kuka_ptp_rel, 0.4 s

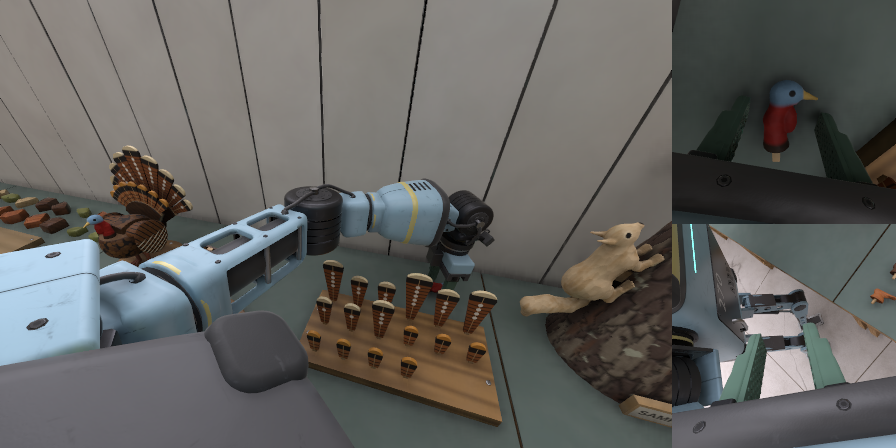R joints 116 76 -53 119 147 -94 -20, 323 -258 330, -24 68 -70, 93 -5 -36, 35. L joints 111 29 -86 58 -96 89 -5, 642 265 19, -6 3 -100, -58 -82 1, 60. Torso joints 371. Base. Head 52 34. Camera 181 70 492, 51 66 -56, 79 -61 0

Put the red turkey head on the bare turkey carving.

L: PTP_REL {A1 -0.06, A2 -0.46, A3 -0.37, A4 -0.63, A5 -0.42, A6 0.03, A7 -0.07}
L: GRIP(19.7)
